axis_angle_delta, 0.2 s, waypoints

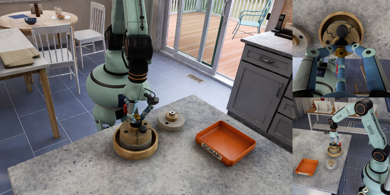R 442 -201 134, -1 0 -100, -48 -88 0, 24, tips 0 -20 147, 17 10 146, -17 10 147. Base. Camera 960 -570 617, -66 52 -53, 60 80 5

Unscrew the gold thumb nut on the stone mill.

position: 0.0 0.0 0.1; rotation: 0.00 0.00 1.00 26.9; gripper: 0.9; thumb: 0.0 1.1 -0.5; index: -1.1 -0.8 -0.6; middle: 1.2 -0.7 -0.6
